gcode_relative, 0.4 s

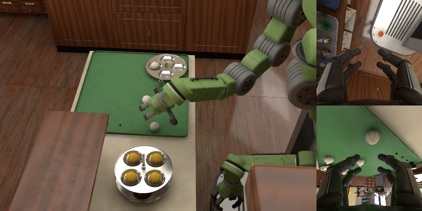R 528 34 900, 37 -44 -82, 76 65 -1, 41, tips 19 -28 146, 18 28 147, -18 29 147, -18 -29 147. L 213 188 560, 0 0 -100, -94 -34 0, 39, tips 18 27 147, 18 -27 147, -18 -27 147, -18 27 147. Base. Camera 397 997 1889, 8 -70 -71, -99 -12 1

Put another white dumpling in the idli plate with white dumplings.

T1 G91 G1 X-2.3 Y15.3 Z-0.5 A0.0 B0.1 C-0.2 S40.7
T2 G91 G1 X0.0 Y0.0 Z0.0 A0.0 B0.0 C0.0 S39.2
